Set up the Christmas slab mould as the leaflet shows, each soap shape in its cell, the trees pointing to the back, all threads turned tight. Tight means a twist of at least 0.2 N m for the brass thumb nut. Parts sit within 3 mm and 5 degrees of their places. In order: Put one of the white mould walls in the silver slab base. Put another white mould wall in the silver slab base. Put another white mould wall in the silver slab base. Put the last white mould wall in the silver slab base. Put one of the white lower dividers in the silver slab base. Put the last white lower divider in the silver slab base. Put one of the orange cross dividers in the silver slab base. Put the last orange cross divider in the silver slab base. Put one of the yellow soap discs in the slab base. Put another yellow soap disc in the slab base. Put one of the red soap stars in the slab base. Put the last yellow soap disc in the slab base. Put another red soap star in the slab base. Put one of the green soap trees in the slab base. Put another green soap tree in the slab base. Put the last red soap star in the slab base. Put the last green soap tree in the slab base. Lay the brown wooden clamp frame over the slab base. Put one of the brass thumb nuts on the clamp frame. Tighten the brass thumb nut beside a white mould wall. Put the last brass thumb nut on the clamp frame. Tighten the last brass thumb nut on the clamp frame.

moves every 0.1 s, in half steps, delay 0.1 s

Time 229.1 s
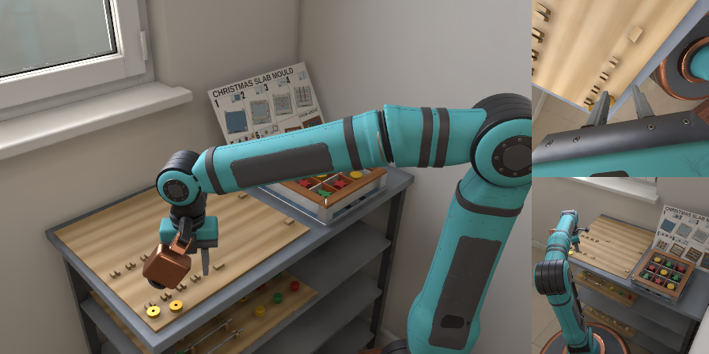C530 R463671438501600501599499511038

R474518460499490502500
R486510481497496501500
hold
hold
hold
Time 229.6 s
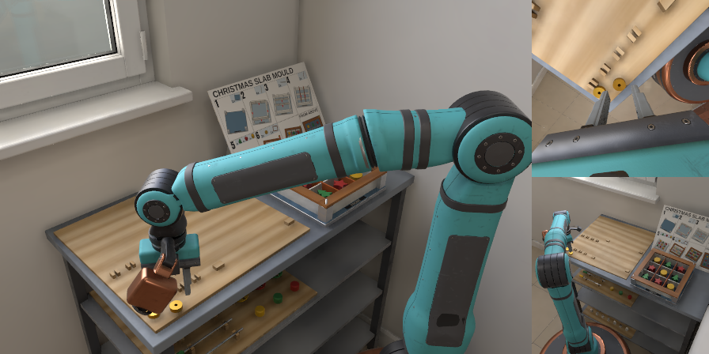C530 R456674429500600500598500521038

hold
hold
R502500501
R503500502
hold
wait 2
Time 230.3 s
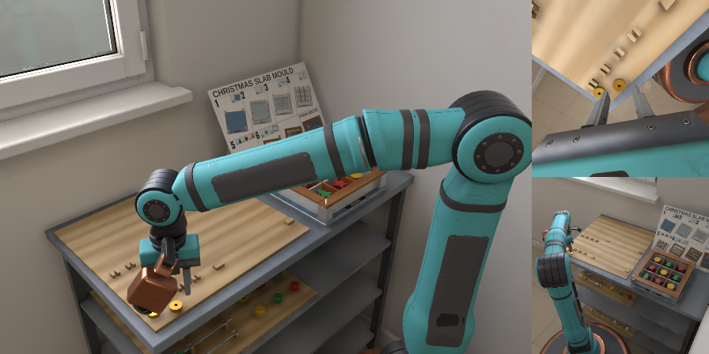C530 R456674429500600500598500521038

R501520498
R501542498
R501556498
R500550500502500501489
R500530500
R500514500
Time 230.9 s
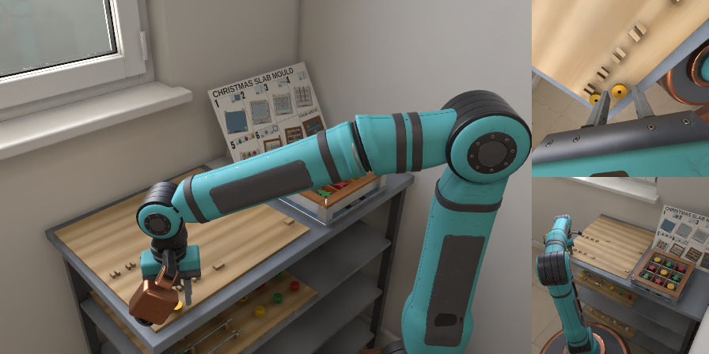C530 R456682429500600500598500521037

R500502500
hold
R500498500500500500489
hold
hold
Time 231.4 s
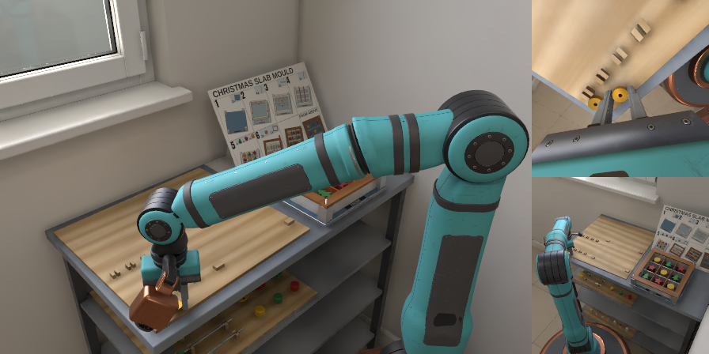C530 R456684429500600500598500521025

hold
R504480501
R510462507
R531446526500506500500
R555442550500512500500
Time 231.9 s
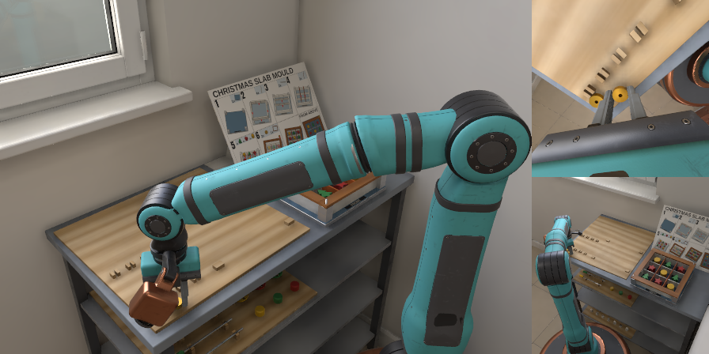C530 R456681429500600500598500521025

R583448577500522500500
R601454594500528500500
R613466604500534500500
R615472608501538498500
R617476609501542498500
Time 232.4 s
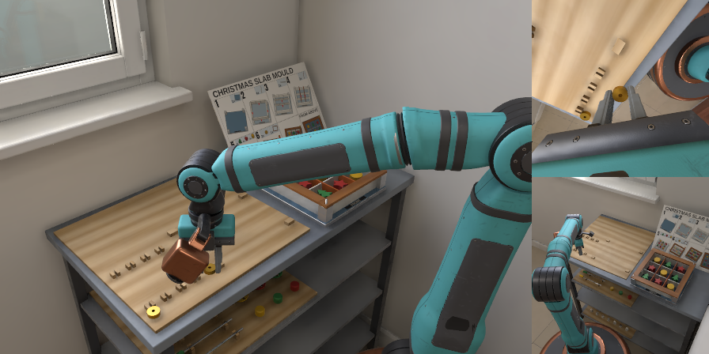C530 R475671446499600499600501503025

R617478609502546497500
R618478611503548499500
R619480609504550498500
R619480609504548498500
R618480611502548497500
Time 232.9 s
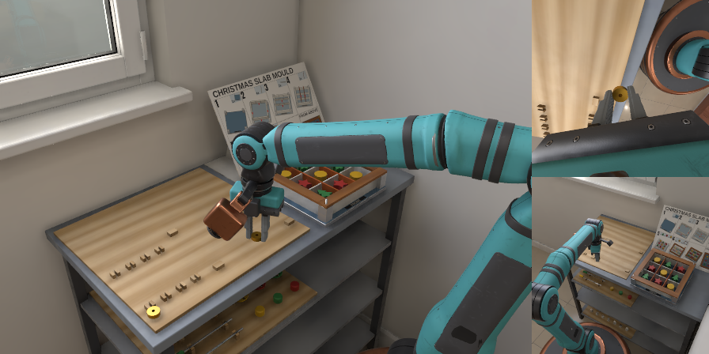C530 R499667470499600499595500469025

R618482611501546498500
R618482611501544498500
R619482609504542498500
R615484608504538498500
R607490598502532497500
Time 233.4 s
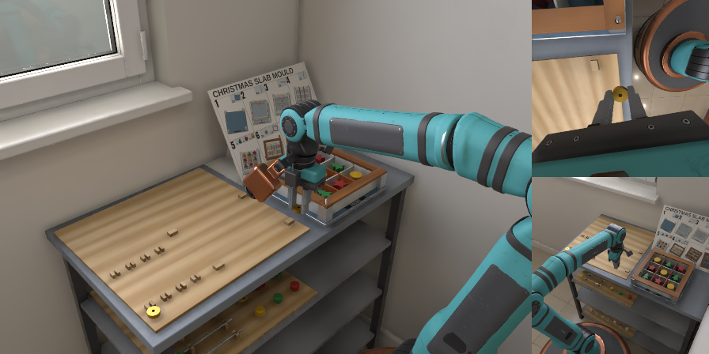C530 R524663493499600499580500440025

R594496586502524497500
R571506563502516497500
R548510543
R526510523501504498500
R512504511
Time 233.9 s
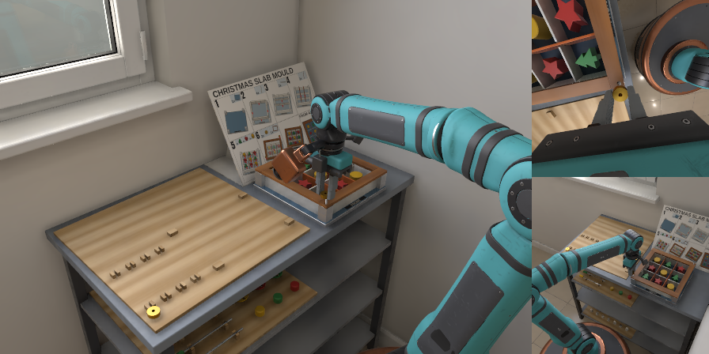C530 R540664508500600500571500429025

hold
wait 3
R500502500
R498504499
R498506499
R499504497
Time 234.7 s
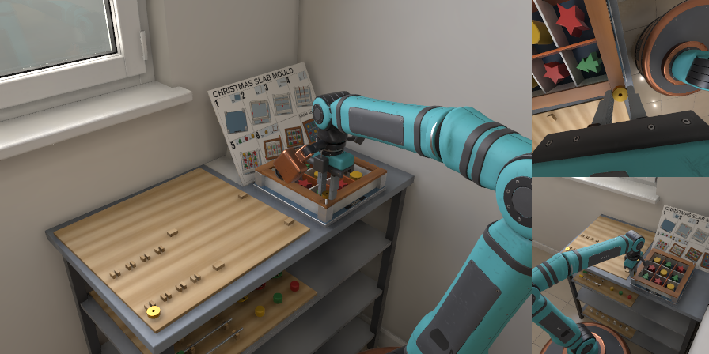C530 R540665509500600500570500429025

R501504498
R501506498
R501508498
R501512498
R501518498
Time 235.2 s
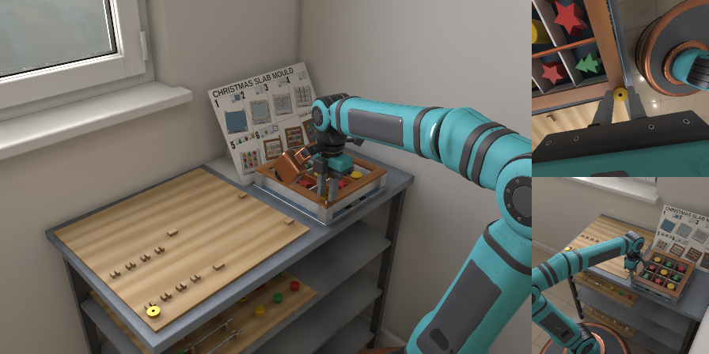C530 R540666509500600500570500429025

R500494500
hold
R500482500
hold
hold
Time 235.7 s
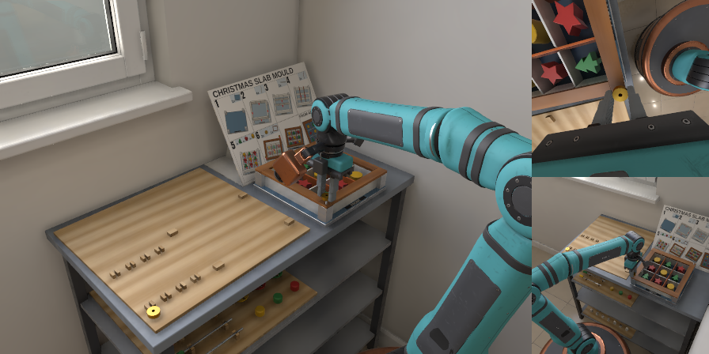C530 R540666509501600500570500429025

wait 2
R501496498
R501498498
R501502498
R501506498
R501510498
R501512498
R501510498
R501506498
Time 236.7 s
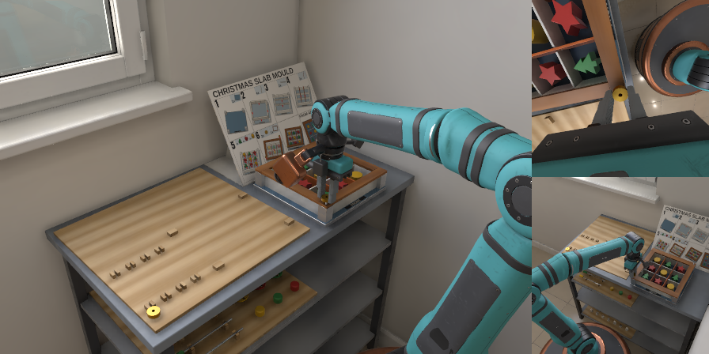C530 R540667509501600500570500429025

hold
hold
R500502500500546500500
R500502500502592501500
R500502500502630501500
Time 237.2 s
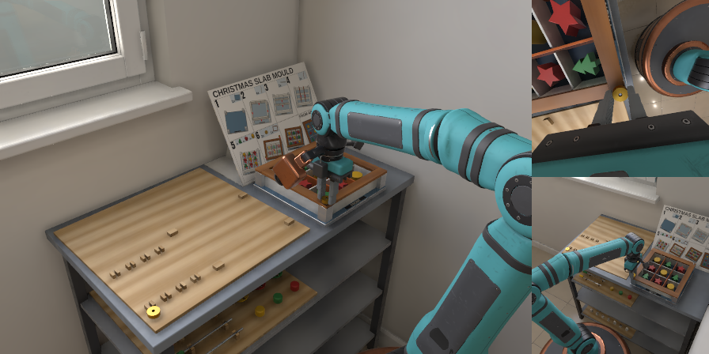C530 R540668509501600500567500426025

R500502500502638501500
R500502500502640501500
R500502500502642501500
R500502500502642501500
R500502500502642501500
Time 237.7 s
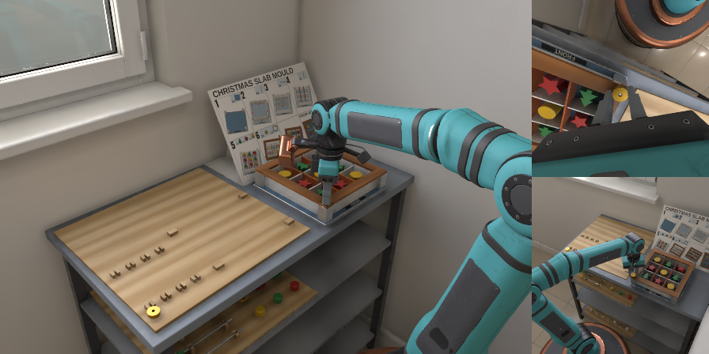C530 R540668509500600500475500403025

R502502501502640501500
R502502501502640501500
R502502501501640498500
R502504501501640498500
R502504501501642498500
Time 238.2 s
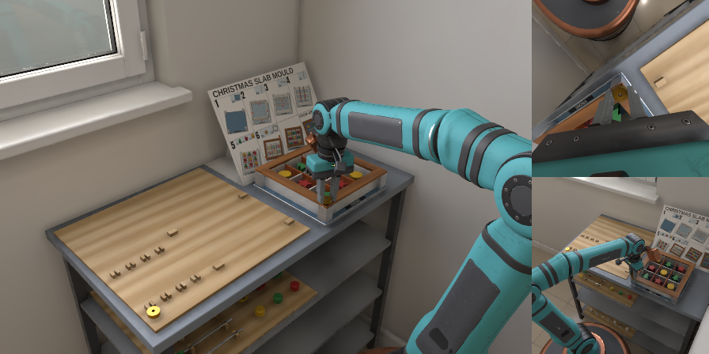C530 R540668509500600500404500472025

R503502499500642500500
R503502499500642500500
R503502499500640500500
R503504499500640500500
R503504499500640500500
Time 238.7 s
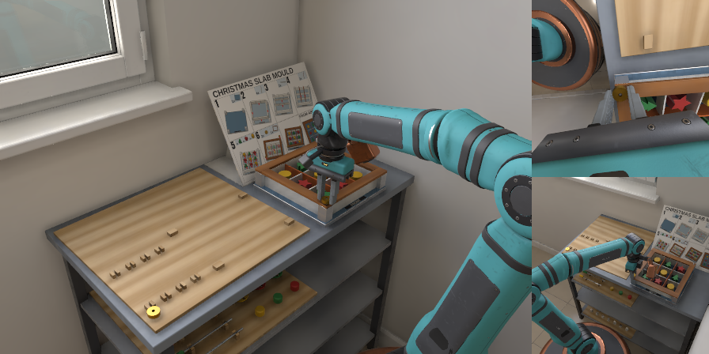C530 R540668509500600500427500569025

R503504499498640499500
R501504498498640499500
R501504498498642499500
R501504498500642500500
R501504498500636500500
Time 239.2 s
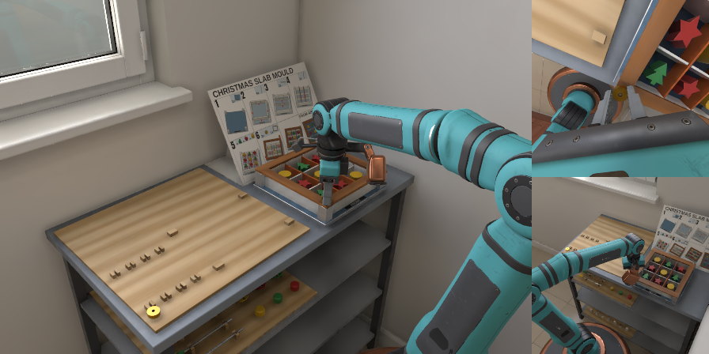C530 R541668509500600500522500598025

R501502498500598500500
R501504498499550502510
R501504498499478502509
R501502498499420502500
R501498498500380500500
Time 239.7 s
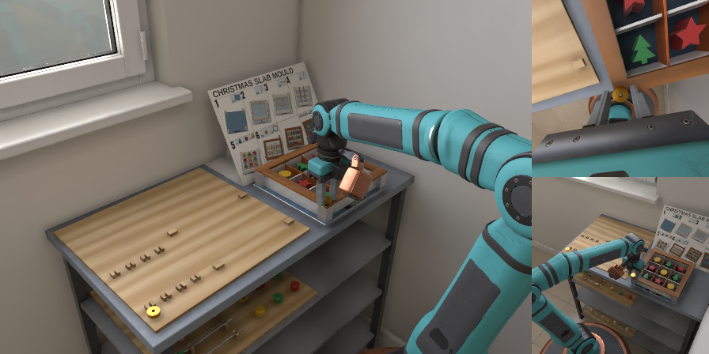C530 R540669509500600500573500568034

R503496499500366500500
R502498501500364500500
R500498500500364500500
R501498498502364501500
R501498498502364501500
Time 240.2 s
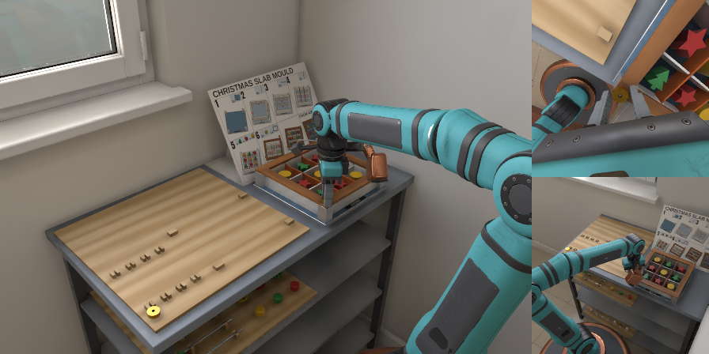C530 R540669509500600499488501599034

R501498498502364501500
R501498498502364501500
R501498498502364501500
R503498499502364501500
R503498499500364500500
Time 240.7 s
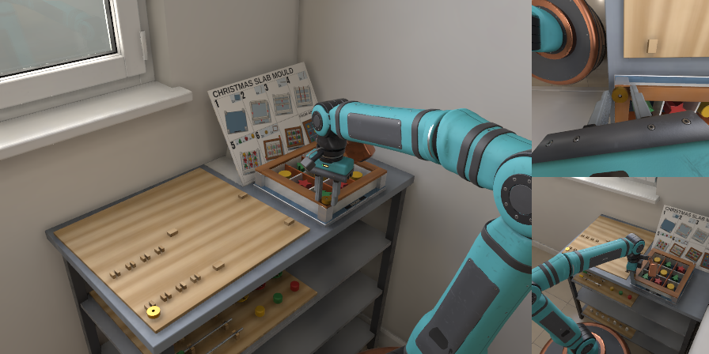C530 R540669509500600500409500542034

R503498499500364500500
R501498498500364500500
R501498498502364501500
R501498498502366501500
R501498498501366503500
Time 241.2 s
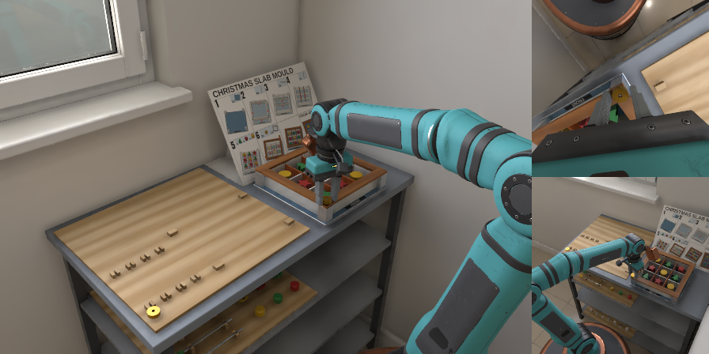C530 R540669509501600500416500446034

R501498498499364502500
R503498499500364500500
R503498499500364500500
R503498499500364500500
R501498498500364500500
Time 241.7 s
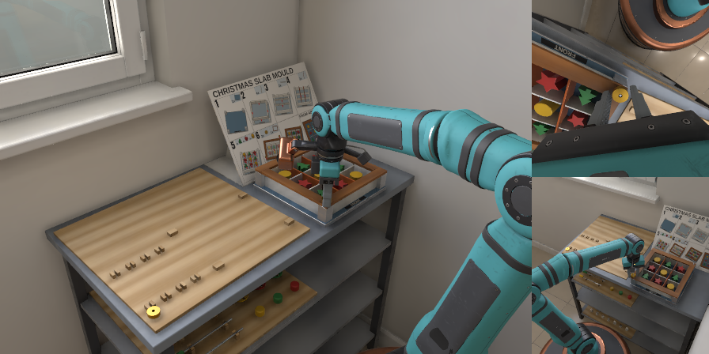C530 R540669509500600501501501400034

R501498498500366500500
R501498498498396499500
R501498498498440499500
hold
hold
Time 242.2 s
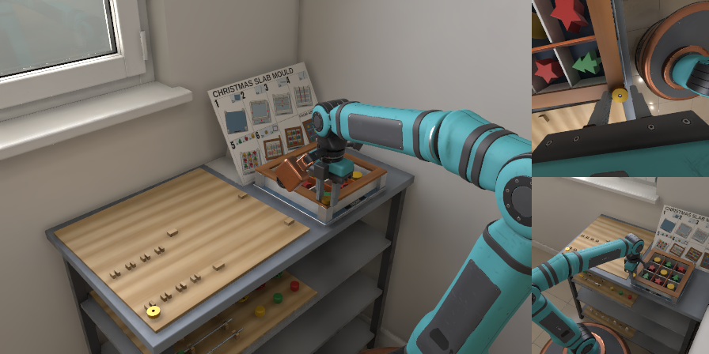C530 R540669509500600500576500435034

hold
R503498499500546500482
R502498501500590500500
R502498501500628500500
R501498498502636501500
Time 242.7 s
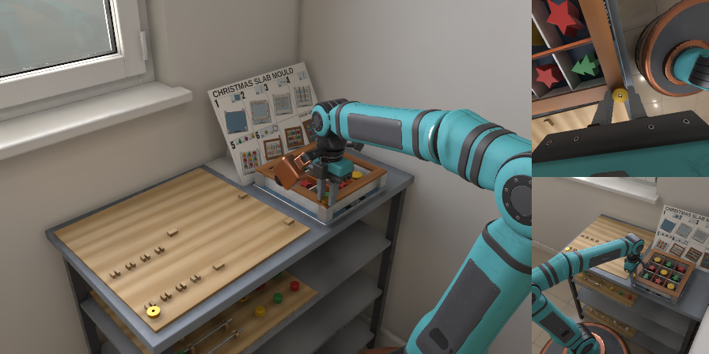C530 R540669509501600500563500422025

R501498498502636501500
R501498498502636501500
R501498498500636500500
R501498498500636500500
R501498498500636500500
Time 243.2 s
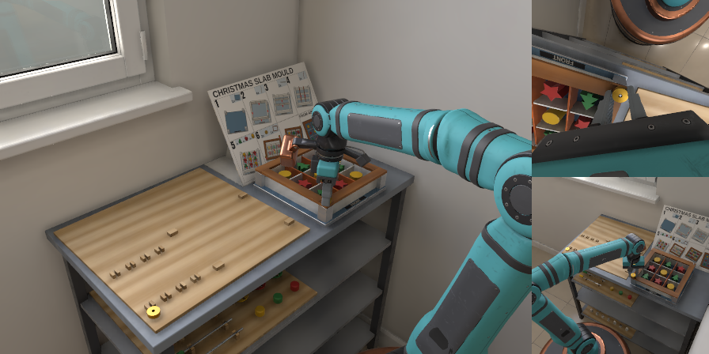C530 R540669509500600500467500406025

R501498498501636498500
R501498498501636498500
R501498498501636498500
R501498498500636500500
R501498498500636500500
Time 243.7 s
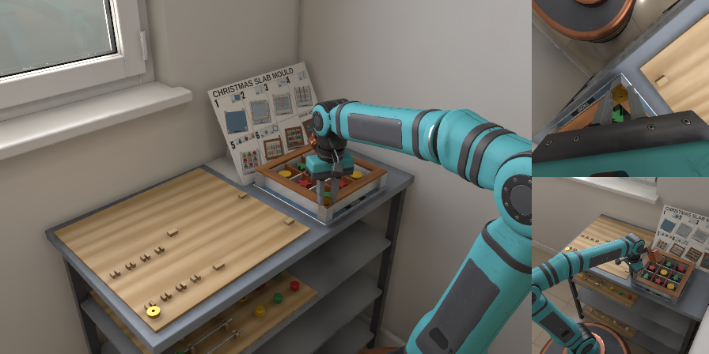C530 R540669509500600500403500478025

R501498498501636498500
R501500498501636498500
R501500498500636500500
R501500498500636500500
R501500498498636499500
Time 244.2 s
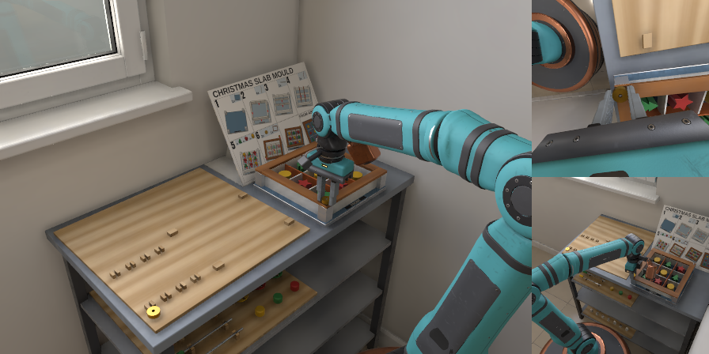C530 R540669509500600501429500571025

R501500498498636499500
R501500498499636502500
R501500498499636502500
R501500498499636502500
R501500498499632502500
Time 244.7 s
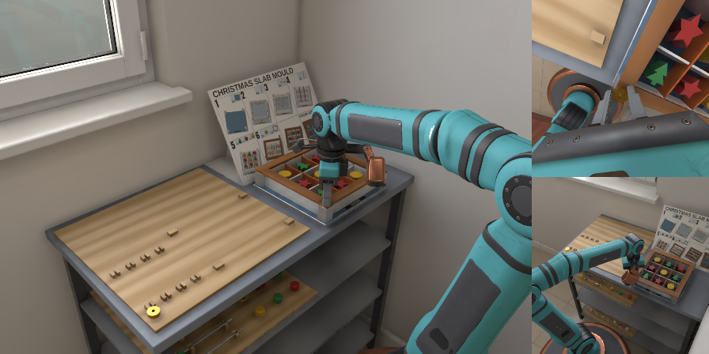C530 R540669509500600500522500597025

R501500498499598502500
R501500498499552502510
R501500498500482500509
R501498498500424500500
R501498498500382500500
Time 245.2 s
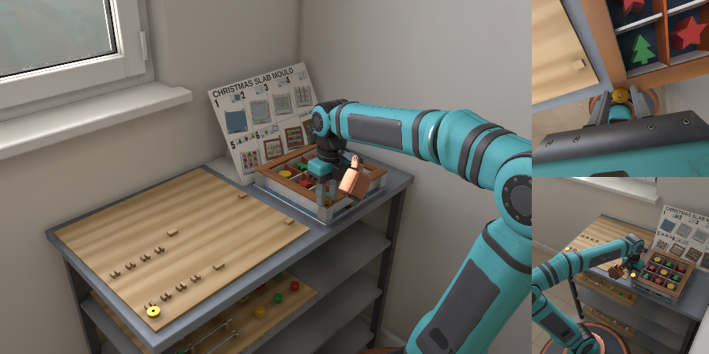C530 R540669509500600500574500568034

R501496498499366502500
R501498498500364500500
R503498499500364500500
R503498499500364500500
R503498499500364500500
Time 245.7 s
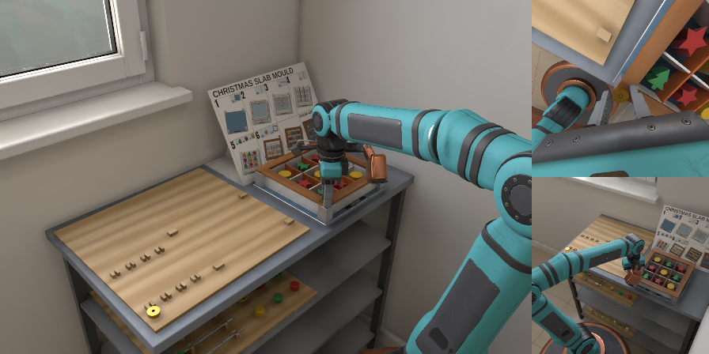C530 R540669509500600500490500600034

R500498500502364501500
R501498498502364501500
R501498498502364501500
R501498498500364500500
R501498498500364500500
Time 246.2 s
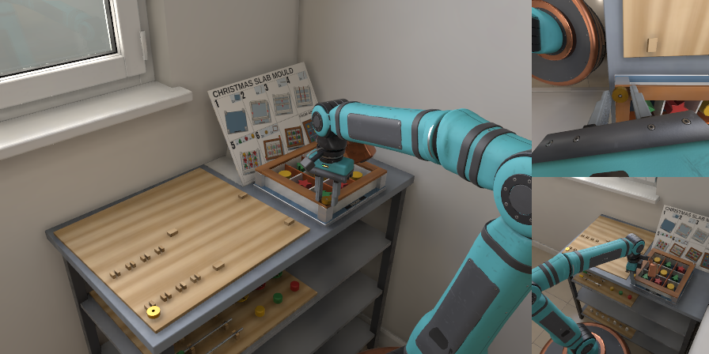C530 R540669509500600500410500544034

R501498498500364500500
R503498499501364503500
R503498499501366503500
R503498499501366503500
R501498498500364500500
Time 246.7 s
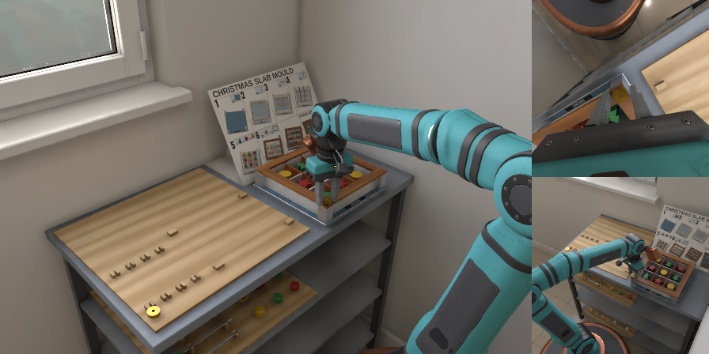C530 R540669509500600500415500447034

R501498498500364500500
R501498498500364500500
R501498498499364502500
R501498498499364502500
R500498500500364500500
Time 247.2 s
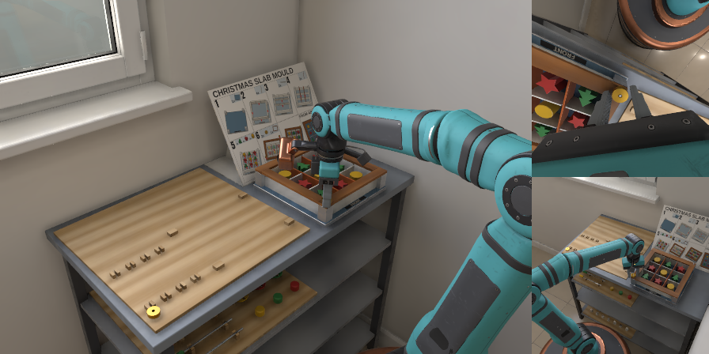C530 R540669509500600500499500400034

R502498501500366500500
R503498499500392500500
R503498499500436500500
hold
hold
